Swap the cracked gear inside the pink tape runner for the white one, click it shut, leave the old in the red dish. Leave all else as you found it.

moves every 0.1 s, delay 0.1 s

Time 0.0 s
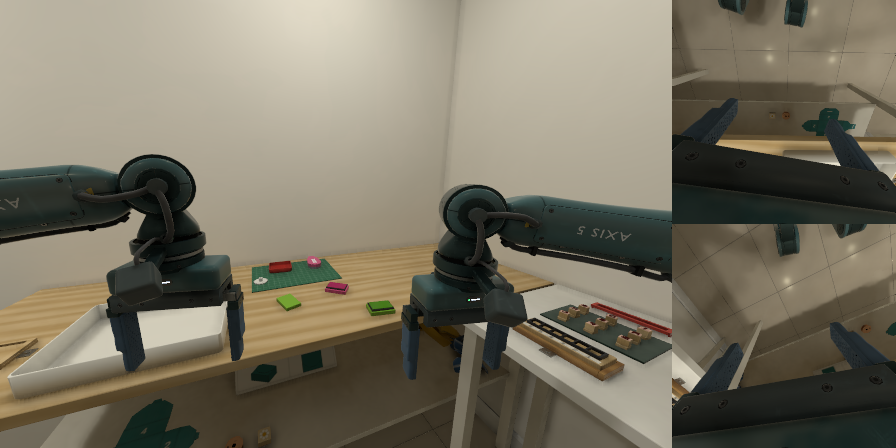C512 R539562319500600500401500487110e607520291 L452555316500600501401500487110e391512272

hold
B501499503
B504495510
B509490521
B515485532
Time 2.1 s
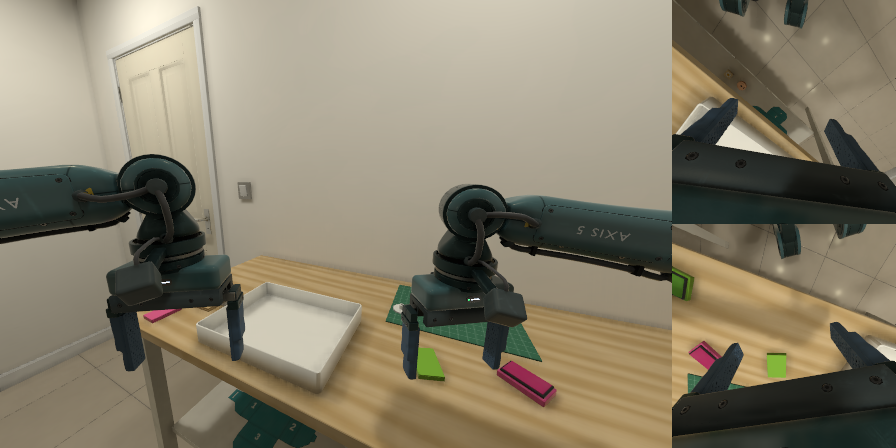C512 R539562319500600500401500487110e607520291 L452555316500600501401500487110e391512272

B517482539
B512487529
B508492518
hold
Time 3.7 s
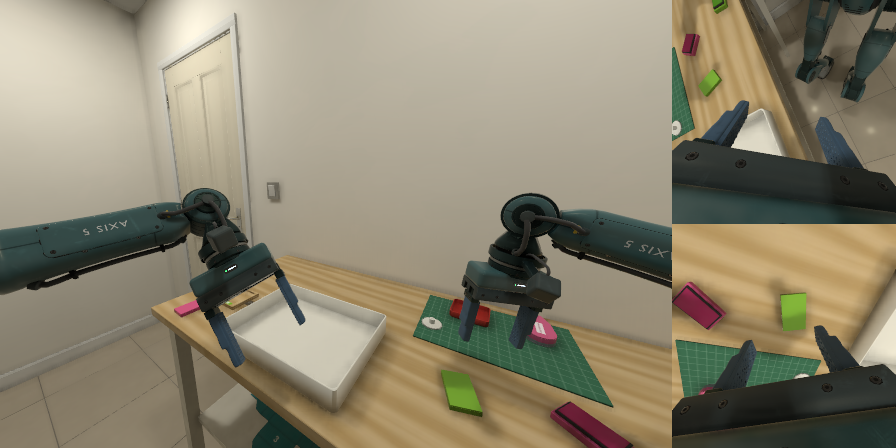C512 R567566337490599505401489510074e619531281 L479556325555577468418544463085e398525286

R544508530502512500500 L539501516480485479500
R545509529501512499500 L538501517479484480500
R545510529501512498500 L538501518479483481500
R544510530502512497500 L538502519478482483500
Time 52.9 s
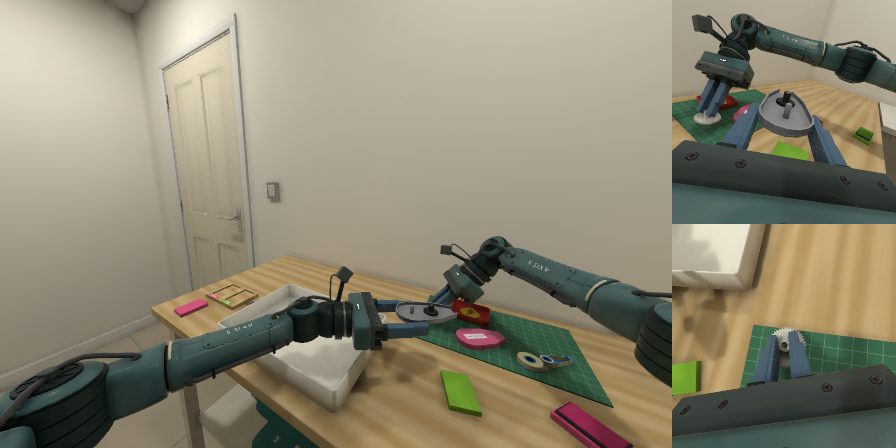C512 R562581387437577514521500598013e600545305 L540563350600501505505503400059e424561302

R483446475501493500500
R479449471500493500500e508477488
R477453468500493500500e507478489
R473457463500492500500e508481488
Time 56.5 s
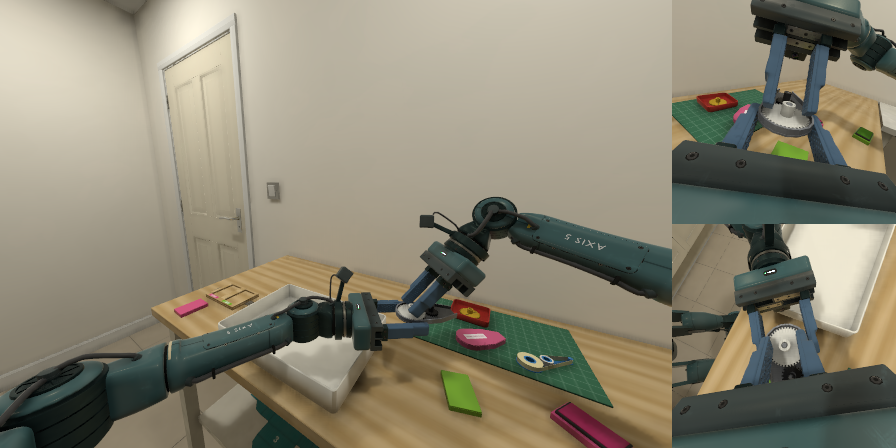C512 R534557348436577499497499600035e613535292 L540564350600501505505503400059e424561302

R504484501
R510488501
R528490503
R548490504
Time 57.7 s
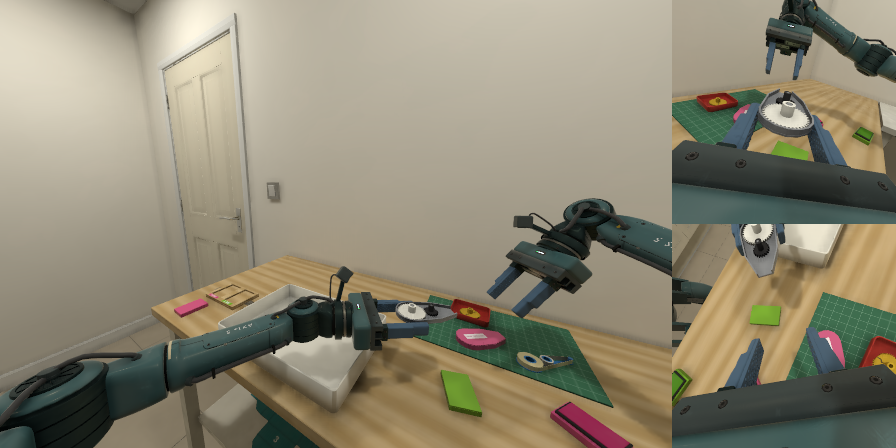C512 R585561353435576498496499600055e621539282 L540563350600501505505503400059e424561302

R541549503499499499500
R530550503
R516539502
R506524501
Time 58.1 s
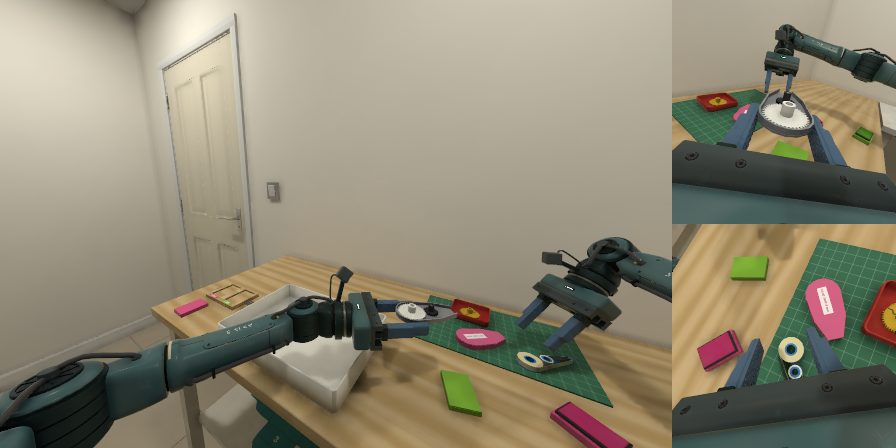C512 R602580354436577497496500600055e621545283 L540563350600501505505503400059e424561302

R501511500
hold
hold
hold
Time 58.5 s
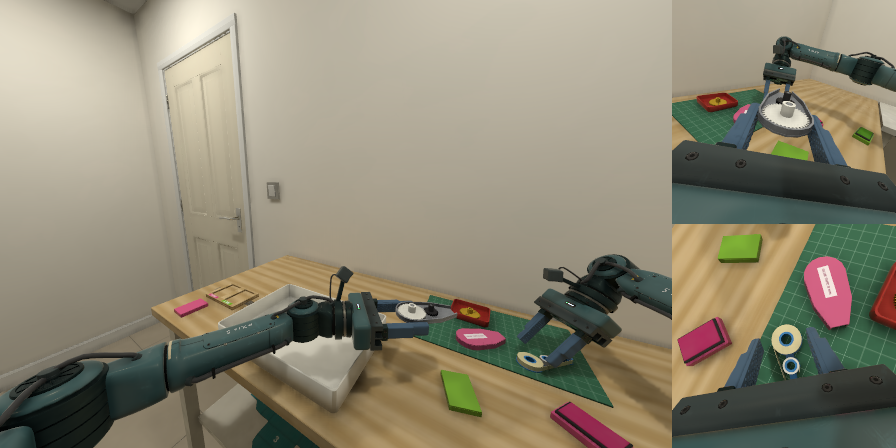C512 R604587354436577497496500600055e621547284 L540563350600501505505503400059e424561302

R496504500500501500500
R492509501
R492512500500501501500e502501496
R494511500e501499497
R497508499e501499498
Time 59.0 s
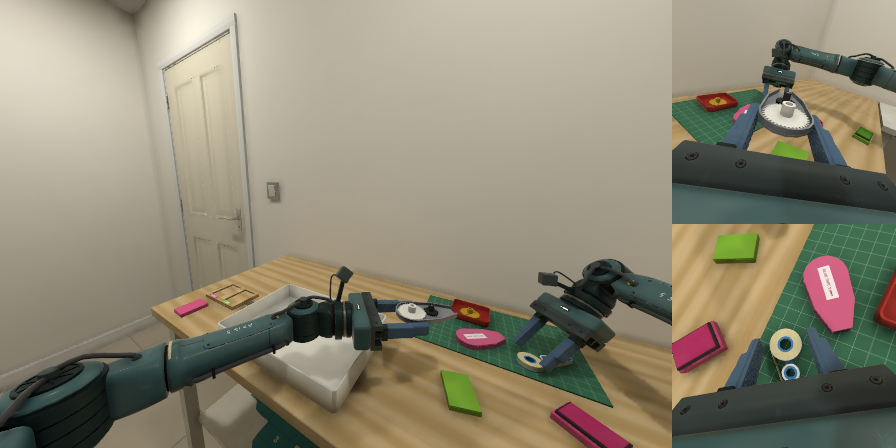C512 R602590355436577498497500600055e621548283 L540564350600501505505503400059e424561302

R499505500e500501500
Re500500500
hold
hold
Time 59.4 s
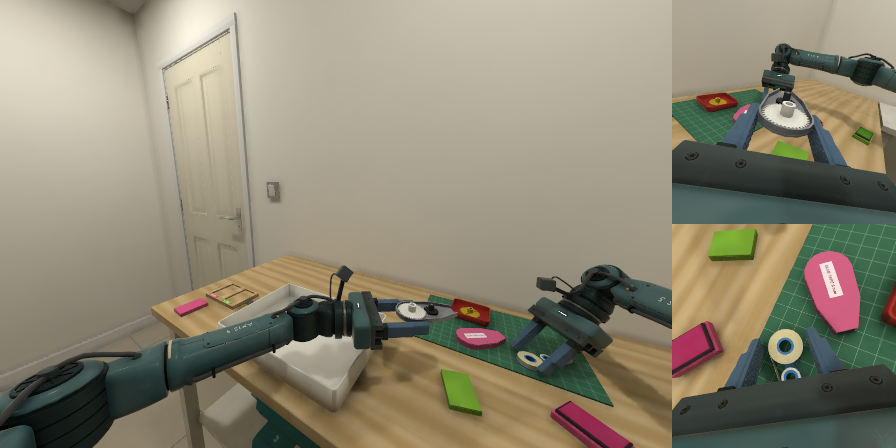C512 R601592354435576498497500600055e621547282 L540563350600501505505503400059e424561302

R500500500500500500484
hold
hold
hold
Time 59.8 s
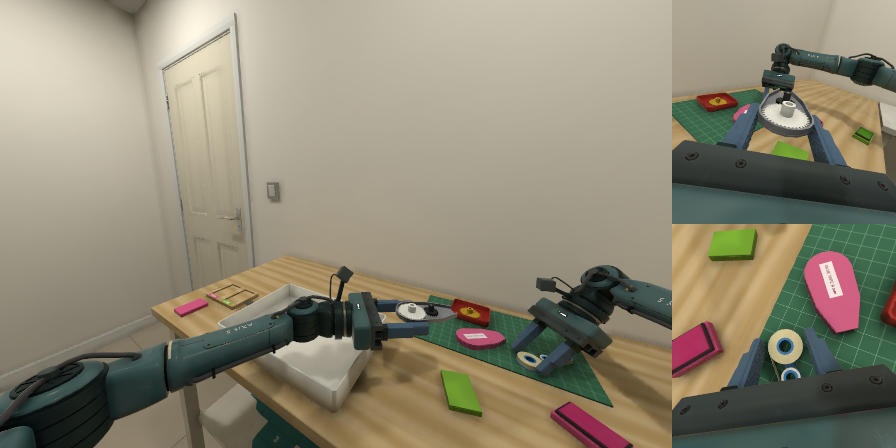C512 R601592354435576498497500600046e621547282 L540563350600501505505503400059e424561302

hold
hold
R499490500
R497478500
R490462499
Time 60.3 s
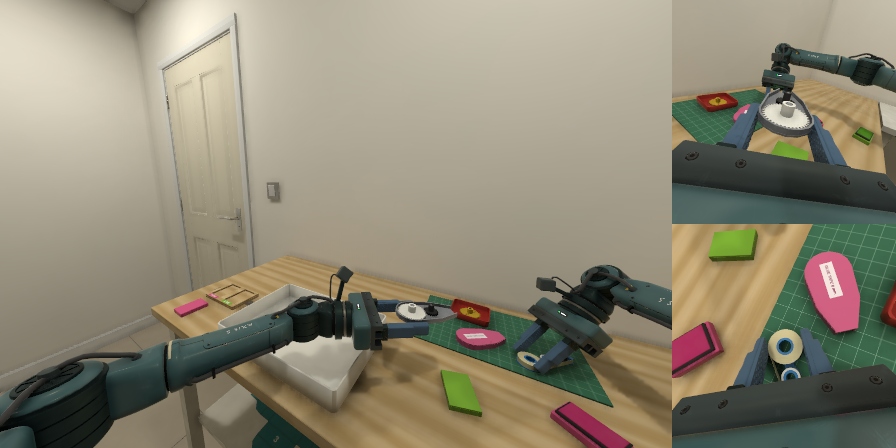C512 R601591354435576498497500600041e621547282 L540563350600501505505503400059e424561302

R481452498
R471448498
R463450497500500499500
R458453496
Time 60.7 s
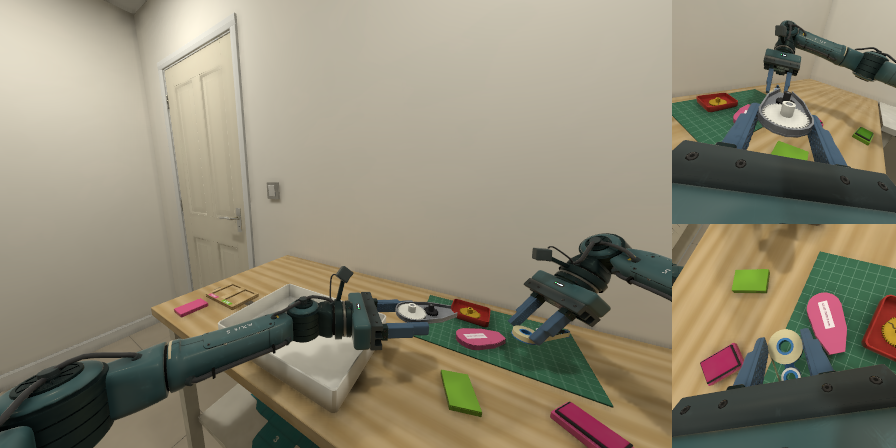C512 R594573354436576498497500600041e621543282 L540563350600501505505503400059e424561302

R454456495501500500500
R451461495
R447466495e492486507
R444473495e490485509
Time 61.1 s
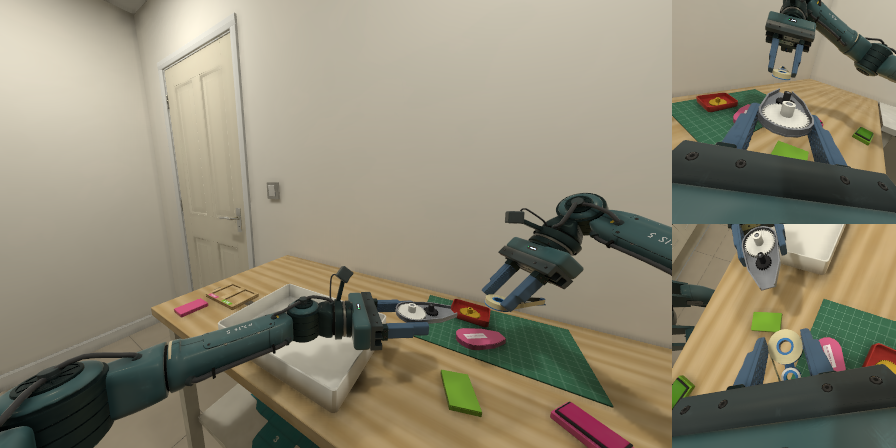C512 R575555352436577499497499600041e620537283 L540563350600501505505503400059e424561302

R441481494e489487510
R438490494500501501500
R440498495
R450506495
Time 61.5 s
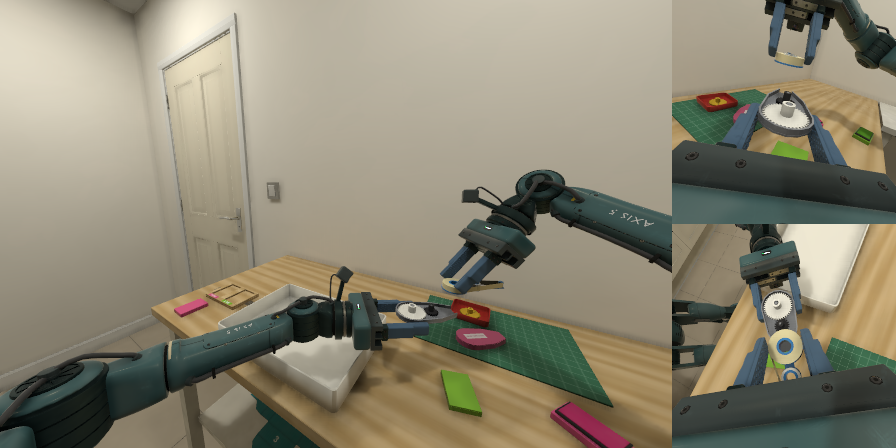C512 R551546350436577499498499600041e615532288 L540563350600501505505503400059e424561302

R464510496
R480511498
R491510499
R498509500
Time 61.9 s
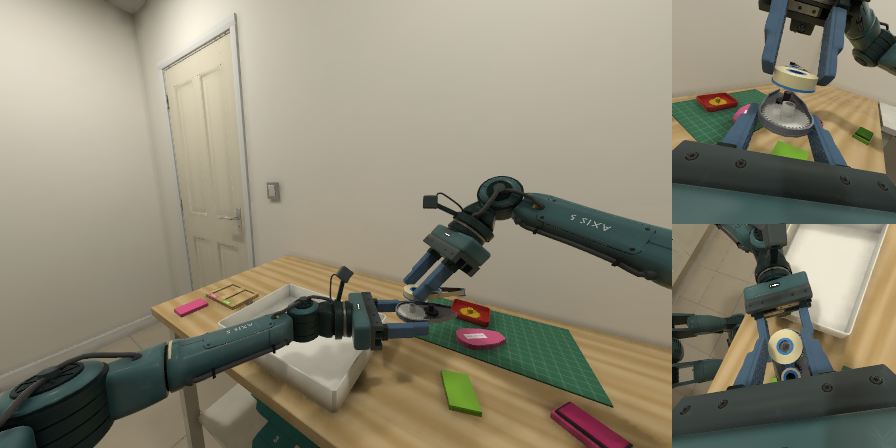C512 R534549349436577500498499600041e611532292 L540563350600501505505503400059e424561302

R500507500501500500500
hold
R500502500
hold
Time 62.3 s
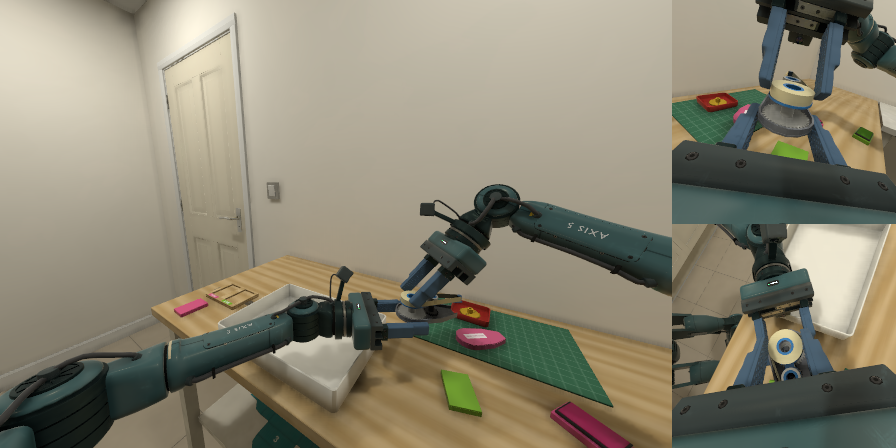C512 R534552349436577500498498600041e612533292 L540563350600501505505503400059e424561302

hold
R501501500
R501502499
R501504499
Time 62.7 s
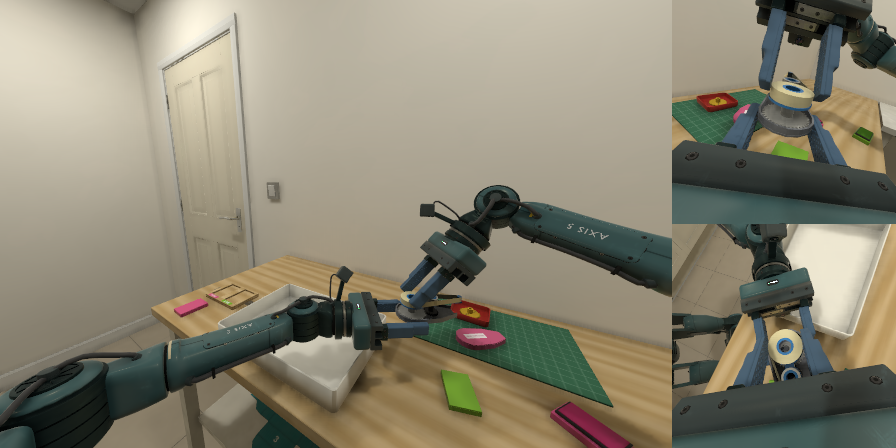C512 R534553349436577500498498600041e612533292 L540563350600501505505503400059e424561302

R500504500
R500504501
R500504500
R500503500
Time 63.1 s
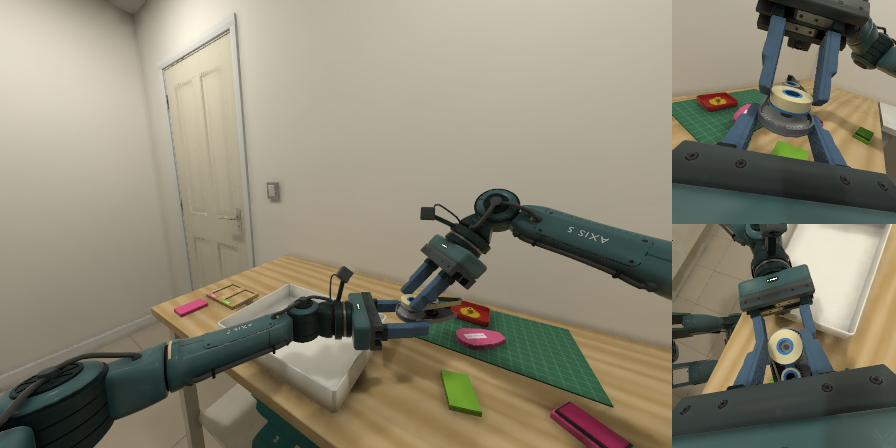C512 R534554348436577500498498600042e612534292 L540563350600501505505503400059e424561302

hold
hold
hold
R500500500500499500500
hold
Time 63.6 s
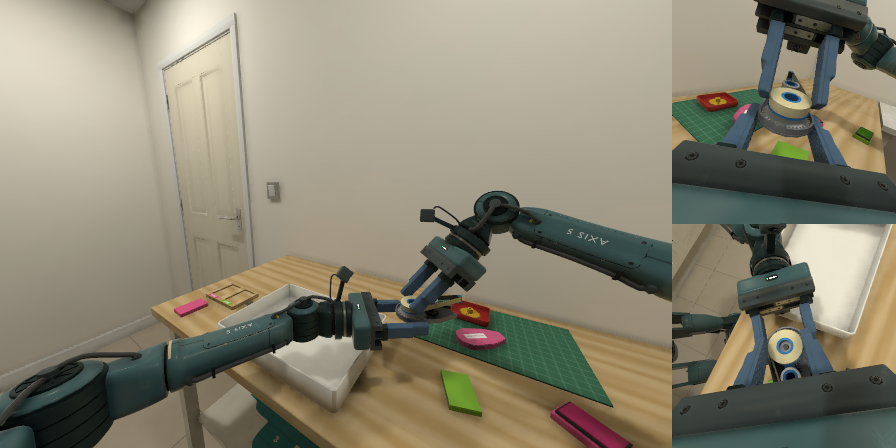C512 R534555348436577500498498600041e613534292 L540563350600501505505503400059e424561302

R499499501501499502500
R499499500500500504500
R500500500500500506500e505503495
R501501500500500508500
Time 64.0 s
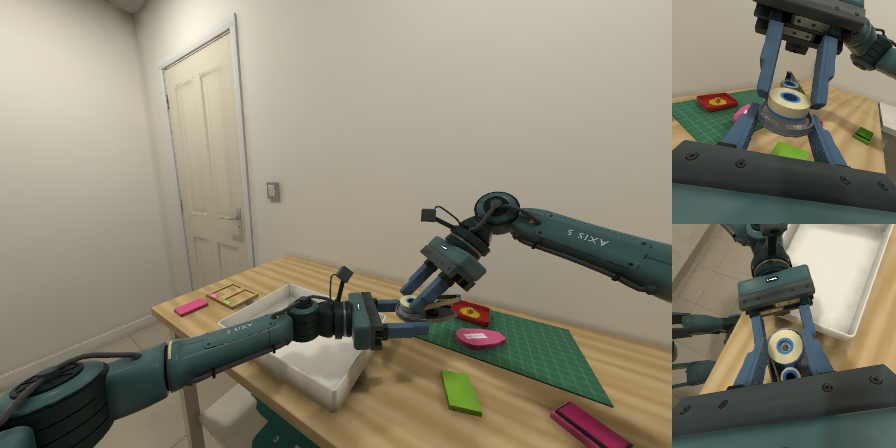C512 R534555349434575500497498600041e613534291 L540563350600501505505503400059e424561302

hold
hold
hold
hold
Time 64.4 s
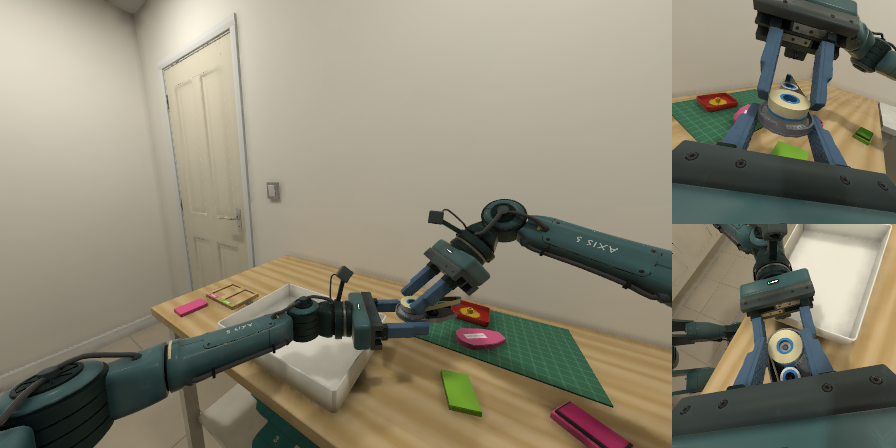C512 R534555349429570500497498600041e614536290 L540563350600501505505503400059e424561302

R500500500499500502500
R500501500499500504500
R501502500500500505500
R501503499500500504500
R500503499500500503500
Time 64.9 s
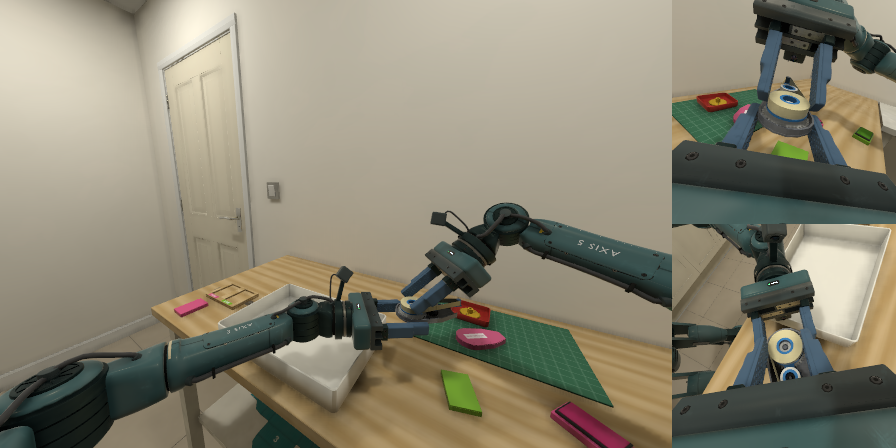C512 R534555349426567499497498600041e615537289 L540563350600501505505503400059e424561302

hold
R500501500
R500501500
hold
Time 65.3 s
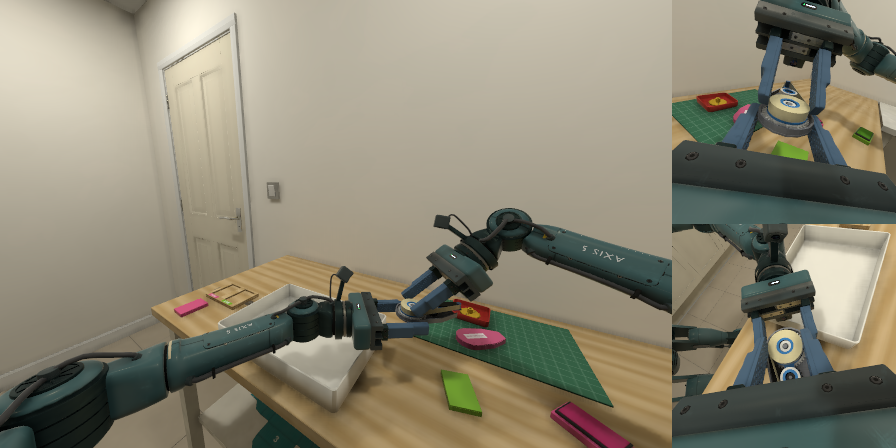C512 R534556348424565499498498600041e616538289 L540563350600501505505503400059e424561302

hold
hold
R500501500500500500509
hold
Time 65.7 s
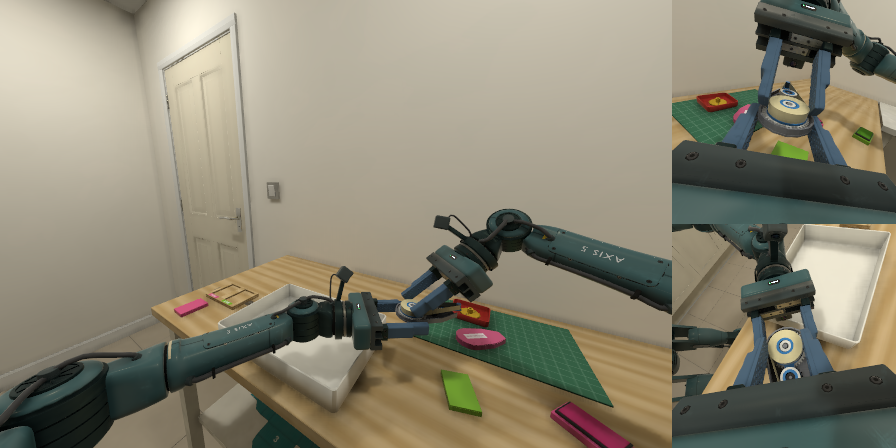C512 R534556348424565499498498600042e616538289 L540563350600501505505503400059e424561302

hold
hold
R500499500500500500524
R500492500
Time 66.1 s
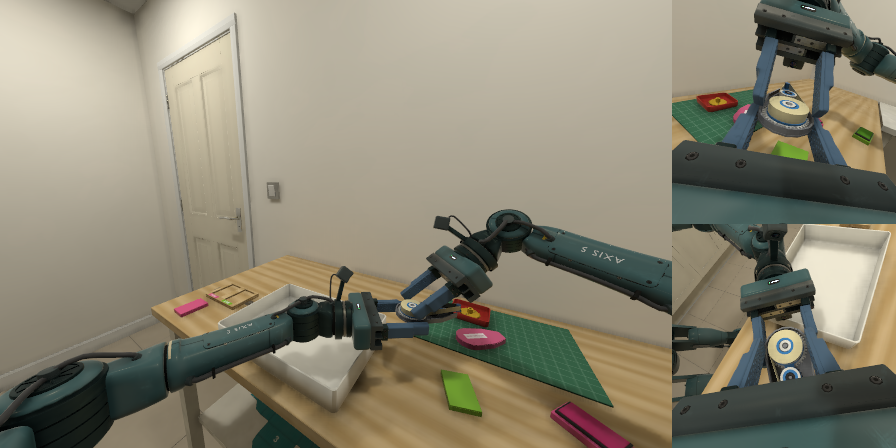C512 R534557348424565499498498600055e616538289 L540563350600501505505503400059e424561302

R501485501
R502484502
R507487503
R519489509500500499500
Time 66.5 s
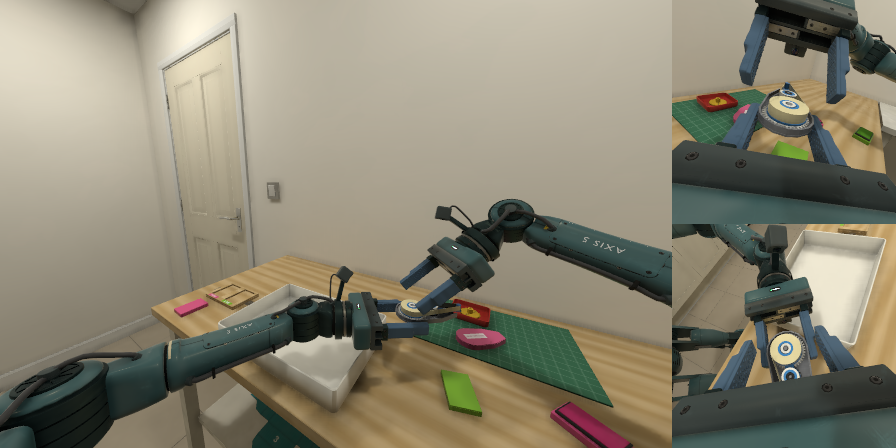C512 R535551349424565499497498600074e615537289 L540563350600501505505503400059e424561302

R532491516500500498500
R544497523499500497500
R552504527499500496500e494496506
R554513527500499495500e492496509
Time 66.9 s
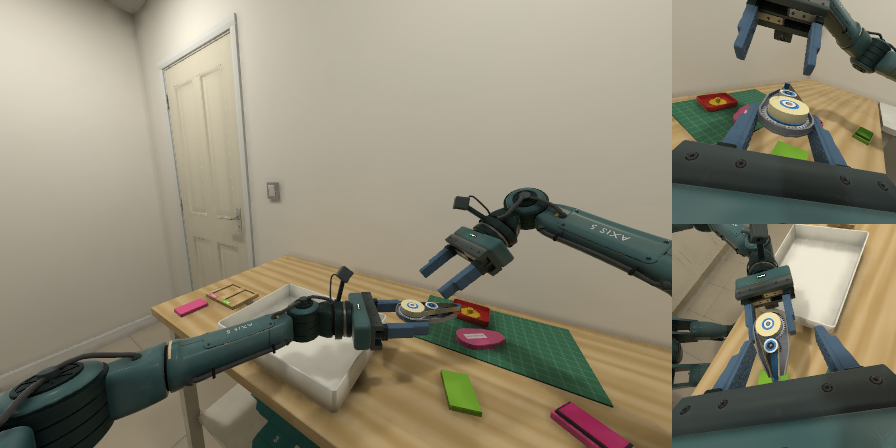C512 R550549356426567499497499600074e614536290 L540563350600501505505503400059e424561302

R553519526500499495500
R551529525500500495500
R548537524500500495500
R538546519500500495500
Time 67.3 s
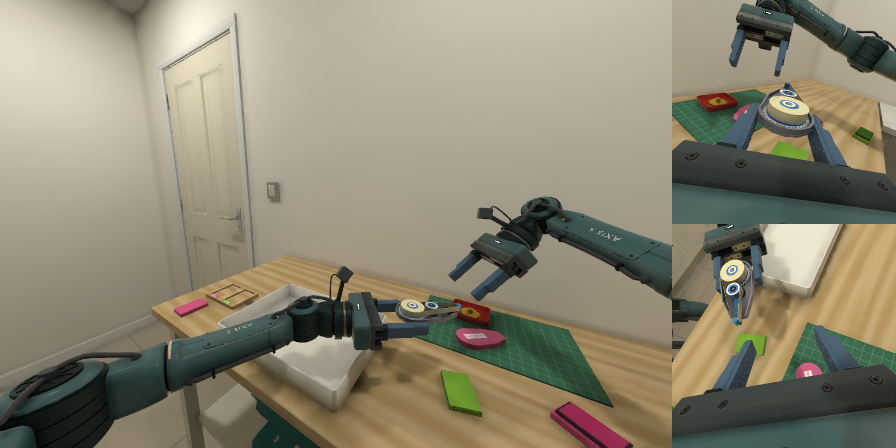C512 R571558367430572498497499600074e611536294 L540563350600501505505503400059e424561302

R528553514499499495500
R519555509500500495500
R511551505500500496500
R505537502
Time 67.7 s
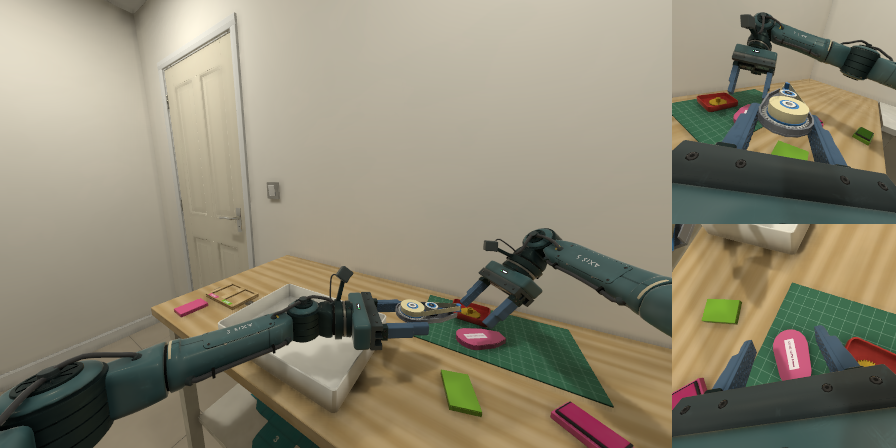C512 R582581372435576497496500600074e607545299 L540563350600501505505503400059e424561302

R501523501
R500510500
hold
hold
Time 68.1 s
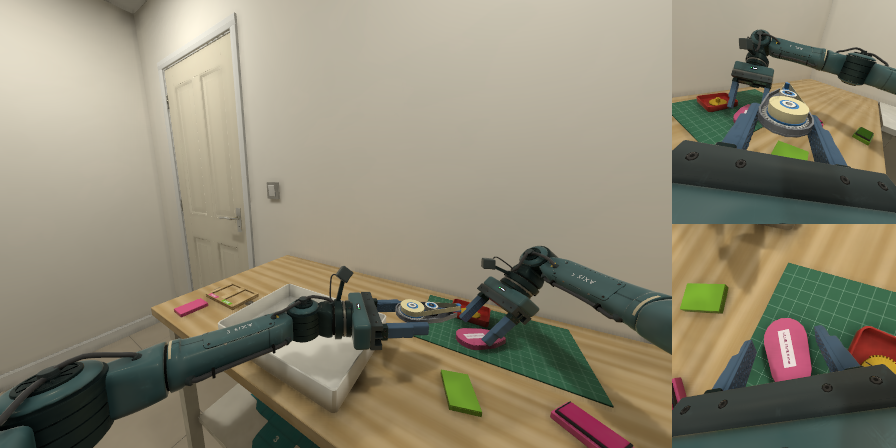C512 R583587372436576497496500600074e607547300 L540563350600501505505503400059e424561302

hold
R496504500500499500500
R492508500
R491511500500499500500
R493511500
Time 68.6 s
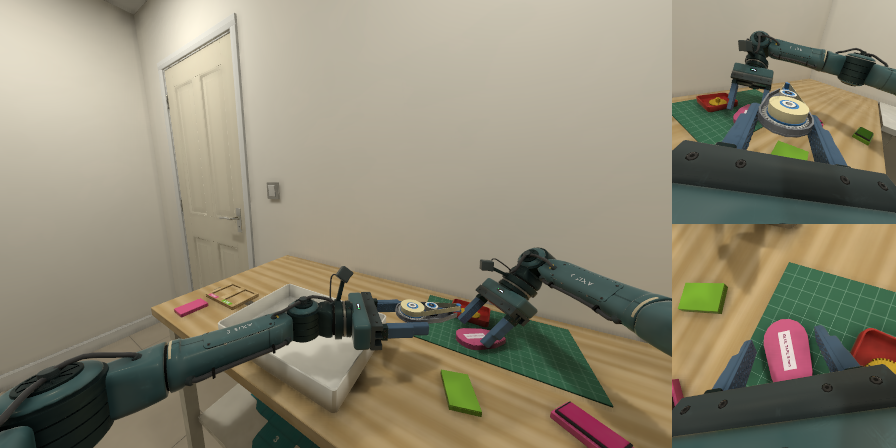C512 R581589372436577497495500600074e607548300 L540563350600501505505503400059e424561302

R497508500
R499504500
hold
hold
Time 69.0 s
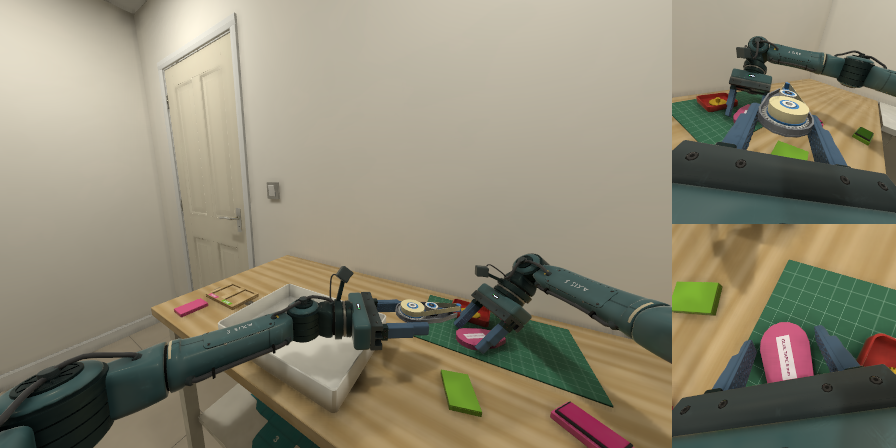C512 R579592372436577497495500600074e607549299 L540563350600501505505503400059e424561302

R500501500500500500460
R500501500500500500460
R500500500500500500460
R500499500500500500460
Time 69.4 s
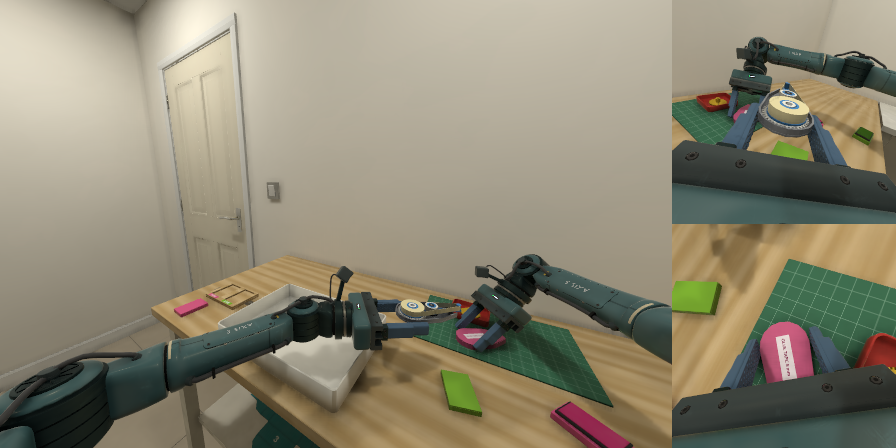C512 R579592372436577497495500600059e607549299 L540563350600501505505503400059e424561302

R500500500500500500490
R500500500500500500490
R500500500500500500490
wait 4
R499489500e500493499
R498475499e500485500
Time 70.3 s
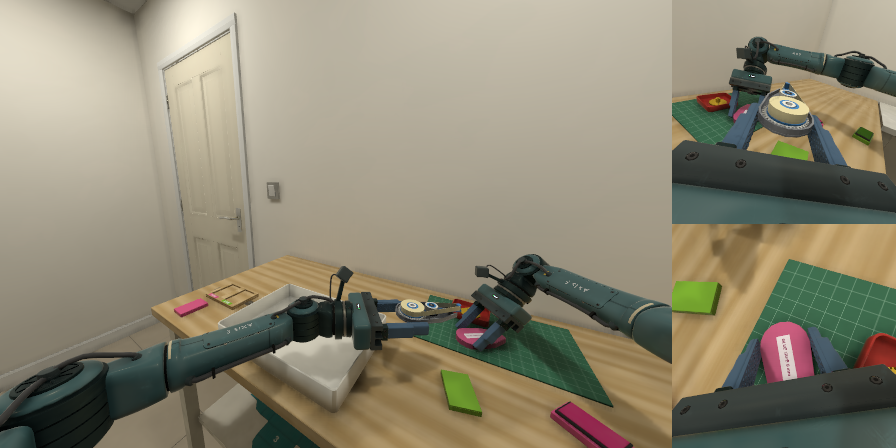C512 R579592372436577497495500600059e607549299 L540563350600501505505503400059e424561302

R494457497e501481498
R489446494e502479495
R482440490
R474440486500501500500
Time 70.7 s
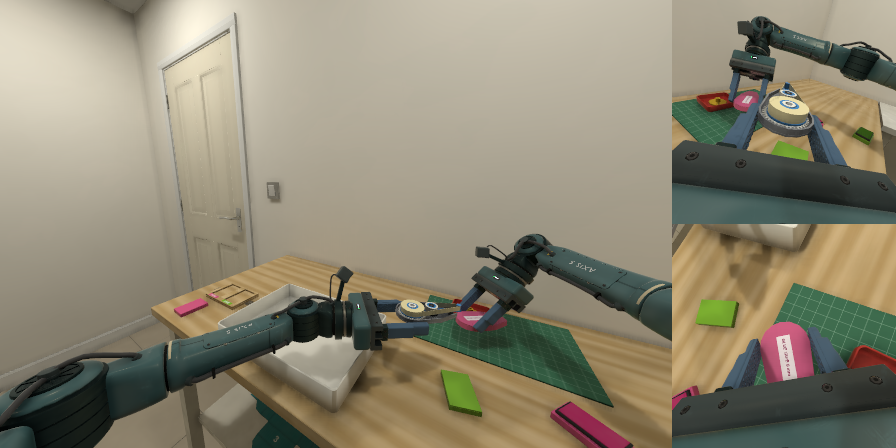C512 R577577371436577497495500600059e608542298 L540563350600501505505503400059e424561302

R467444483
R463449481501501500500
R458455478
R454462475
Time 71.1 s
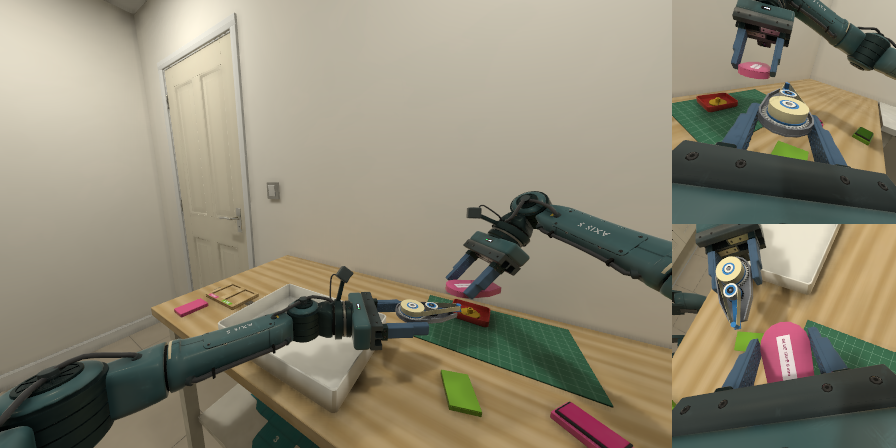C512 R564554364436577498496499600059e609534295 L540563350600501505505503400059e424561302

R448476473e500487495
R446490472500501500500
R455504476
R469514483
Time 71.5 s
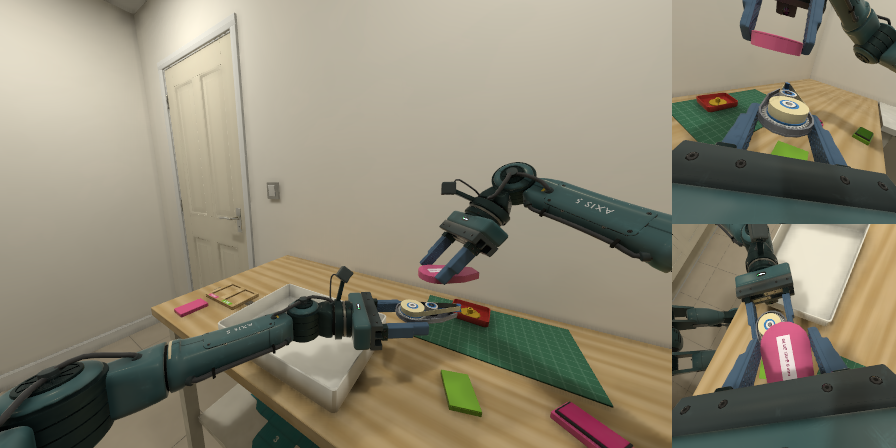C512 R541543352437578499497499600059e610529293 L540563350600501505505503400059e424561302

R483521491
R491522496
R497517498
R500512500
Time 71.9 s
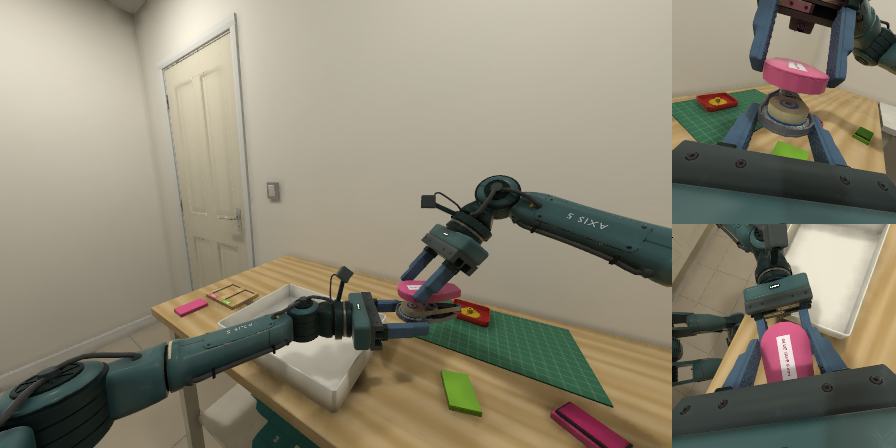C512 R534551349436577499497499600059e611532292 L540563350600501505505503400059e424561302

R501506500
hold
R500500500
hold
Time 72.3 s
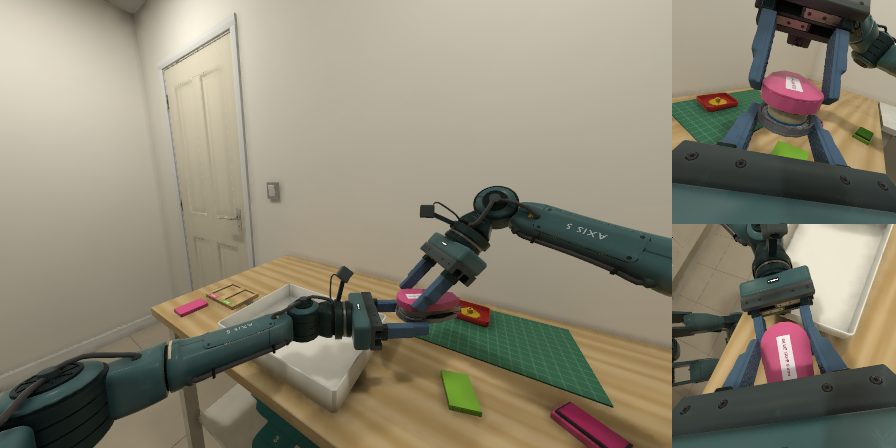C512 R534553348436577499497499600059e612533292 L540563350600501505505503400059e424561302

hold
R500501500501499500500
R500503500502498500500
R500507500
R500511500
R500514500500499500500
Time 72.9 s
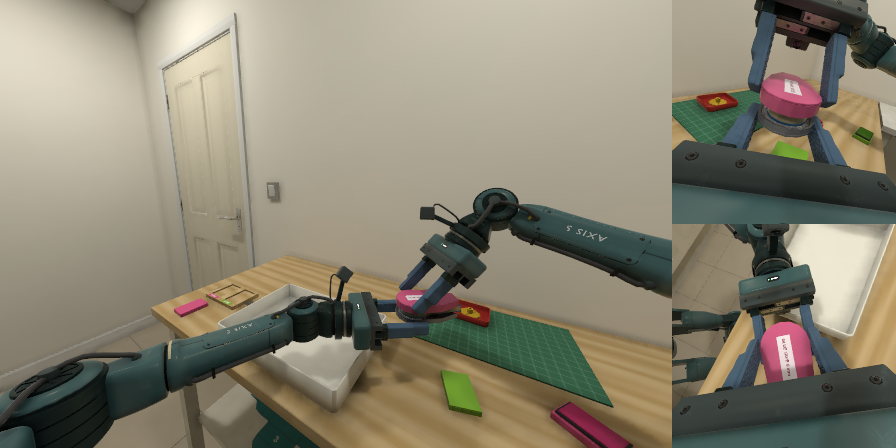C512 R534555349437577500496497600059e612534292 L540563350600501505505503400059e424561302

R500517500
R500521500
R501526500
R501526500
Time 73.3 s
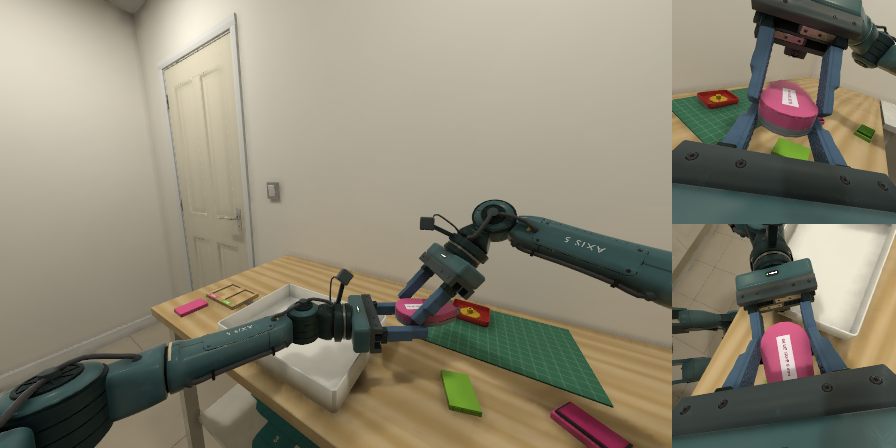C512 R534559349435576500495496600059e614536291 L540566350600503505505503400059e424562302

R501522500
R500510499e499497500
R500500499
R500493500
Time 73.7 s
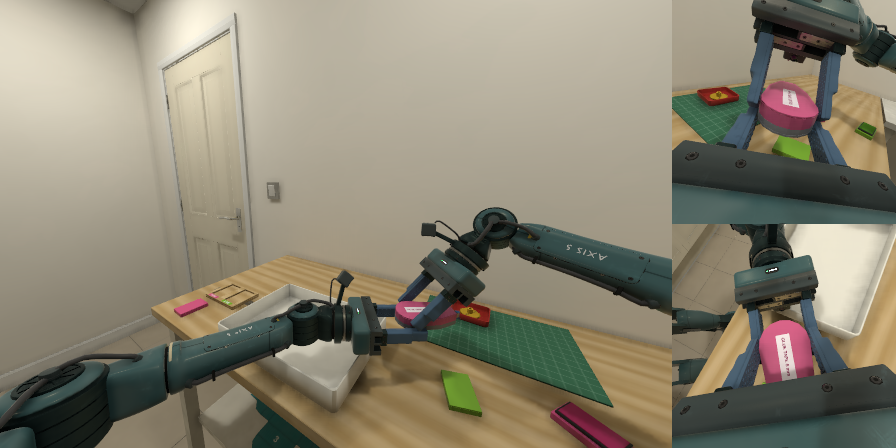C512 R534561349435576500495496600059e614536291 L540566350600503505505503400059e424561302

R499490500
R499492500
R499493500 L500502499501500500500
hold
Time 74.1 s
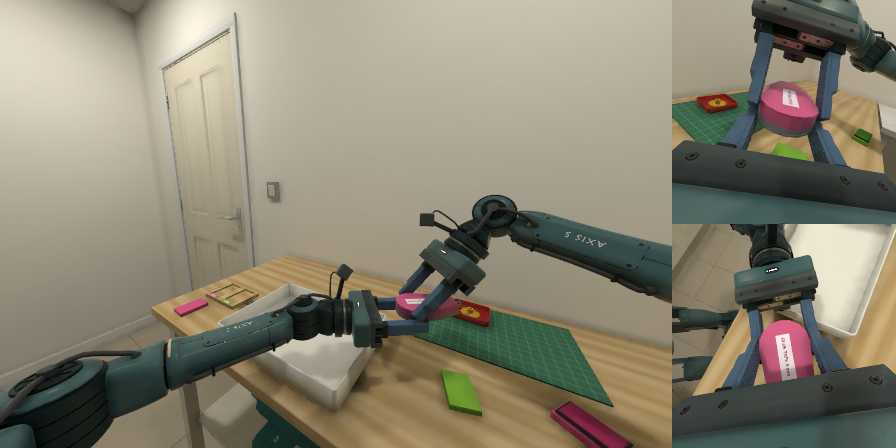C512 R534557348437578499495497600059e612534292 L540562350600500505505502400059e423561302

hold
hold
R500497500499501501511
hold
